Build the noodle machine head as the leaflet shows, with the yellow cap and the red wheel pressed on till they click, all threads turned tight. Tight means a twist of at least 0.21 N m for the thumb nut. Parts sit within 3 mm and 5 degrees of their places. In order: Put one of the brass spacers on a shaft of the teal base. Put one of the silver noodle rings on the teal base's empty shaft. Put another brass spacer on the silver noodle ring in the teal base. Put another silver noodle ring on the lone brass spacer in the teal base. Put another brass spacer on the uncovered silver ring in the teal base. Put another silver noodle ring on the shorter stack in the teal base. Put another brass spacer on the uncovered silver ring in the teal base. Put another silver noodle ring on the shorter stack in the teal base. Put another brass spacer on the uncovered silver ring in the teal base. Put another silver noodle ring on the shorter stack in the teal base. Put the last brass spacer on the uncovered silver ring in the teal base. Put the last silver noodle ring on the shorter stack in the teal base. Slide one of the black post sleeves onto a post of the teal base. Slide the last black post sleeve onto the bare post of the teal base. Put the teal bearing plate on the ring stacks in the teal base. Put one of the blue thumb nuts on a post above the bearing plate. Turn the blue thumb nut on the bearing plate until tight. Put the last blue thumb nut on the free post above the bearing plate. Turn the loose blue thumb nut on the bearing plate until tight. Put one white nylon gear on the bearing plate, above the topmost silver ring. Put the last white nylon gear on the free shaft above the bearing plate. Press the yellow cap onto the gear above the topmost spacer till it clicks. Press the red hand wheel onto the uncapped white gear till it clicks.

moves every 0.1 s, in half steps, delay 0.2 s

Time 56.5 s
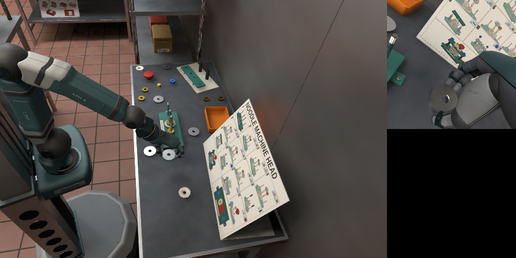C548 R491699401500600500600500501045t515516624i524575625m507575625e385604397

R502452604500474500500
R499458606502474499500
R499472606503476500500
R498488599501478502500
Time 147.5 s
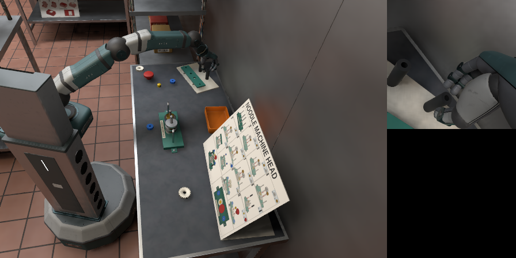C548 R535704549500600500590500544033t515523624i524571625m506570625e432648494

hold
hold
Rt500504500i500495500m500495500
hold
Ri500495500m500495500
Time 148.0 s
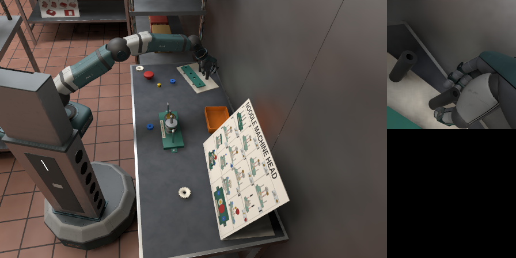C548 R535708549500600500590500544033t515523624i524571625m506570625e432648494

Rt500503500i500495500m500495500
Ri500495500m500495500
Rt500503500i500495500m500495500
Rt500503500i500495500m500495500
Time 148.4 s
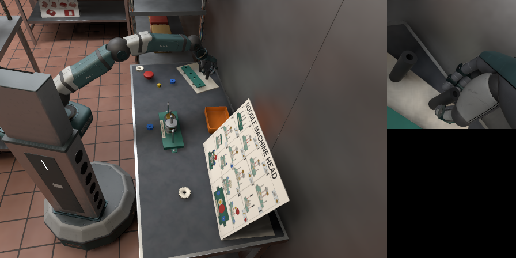C548 R536708549500600500590500544023t515527624i524565625m506564625e432648494

Rt500503500i500495500m500495500
Rt500504500
Rt500503499i499499499m500499499
Rt500507498i499498498m500498498
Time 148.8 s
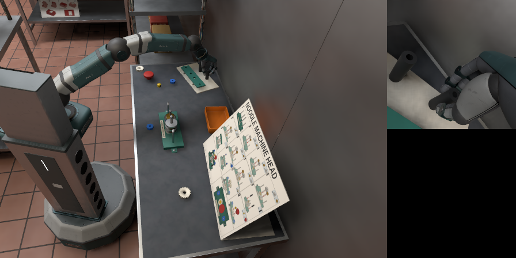C548 R536708549500600500590500544015t515529624i524559626m506558626e432648494

Rt501510497i499496498m500496497
Rm500496498
Ri499495499
hold
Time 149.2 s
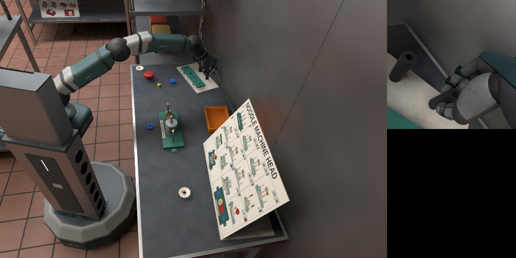C548 R536708549500600500590500544013t515530624i524559625m506558625e432648494

hold
R500470500
R499440498
R495426488500502500500
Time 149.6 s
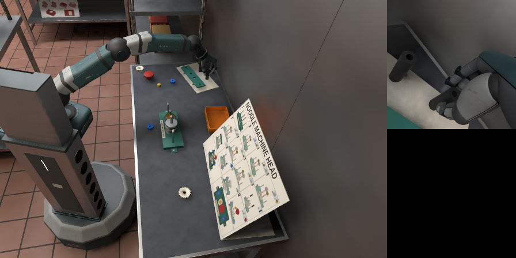C548 R536708549500600500590500544013t516531624i524559625m506558625e432648494

R491426474
R481442448500506500500
R472464421500510500500
R466478405500512500500
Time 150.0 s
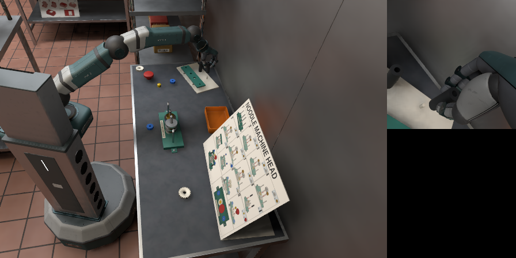C548 R535694546500600500590500543013t516531624i524559625m506558625e430644492

R465486398498512501500
R464488394498514501500
R464486394498514501500
R464486394498516501500
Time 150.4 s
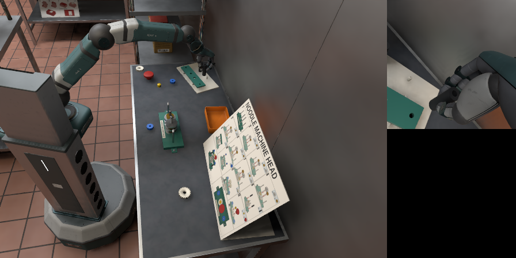C548 R528688527501600500594499535012t516531624i524559625m506558625e419627482

R465488393498516501500
R467488391498516501500
R467488391498518501500
R466486390498518501500
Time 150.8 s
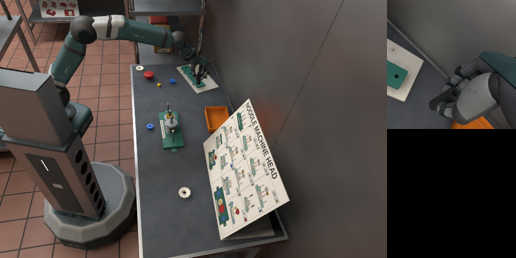C548 R520686504501600500597499524012t516531624i524559625m506558625e408617472

R466486390498520501500
R466486390498520501500
R466488390498520501500
R466488390498520501500
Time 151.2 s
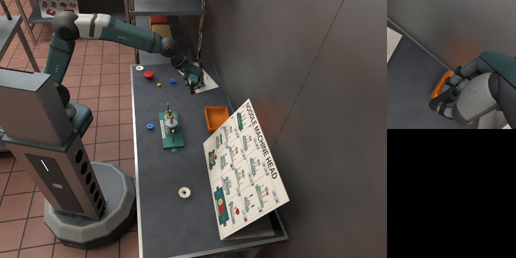C548 R512683481501600500599499510012t516531624i524559625m506558625e398611465

R466486390498522501500
R466486390498522501500
R466486390498522501500
R466488387498524501500
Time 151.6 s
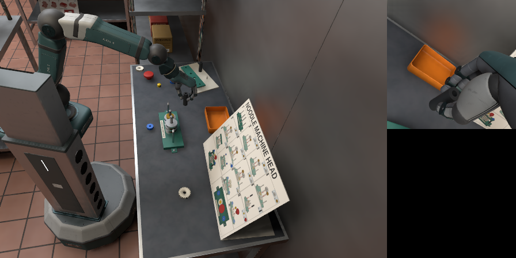C548 R504680458500600500600500494012t516531624i524559625m506558625e389608460

R467488391500522500500
R472496413498518501500
R479508436498512501500
R490528461498508501500
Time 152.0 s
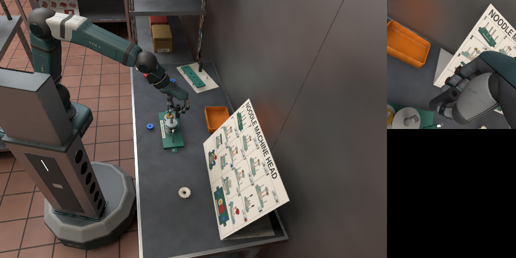C548 R497678435500600500597500478012t516531624i524559625m506558625e383606457

R496540483
R499528493
hold
hold
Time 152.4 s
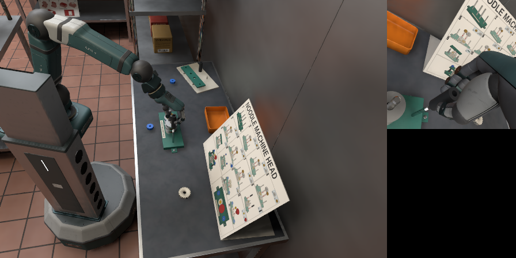C548 R494683427500600500596500471012t516531624i524559625m506558625e384606456

R500500500
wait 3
R501500502
R501500502500500500500
hold
hold
R498502501
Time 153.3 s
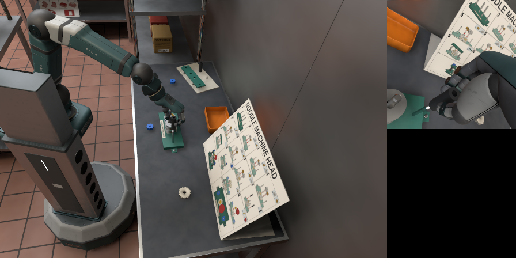C548 R494684427500600500596500472012t516531624i524559625m506558625e384607455

R500506503
R500508503
R500508500
R500508500
R500508500
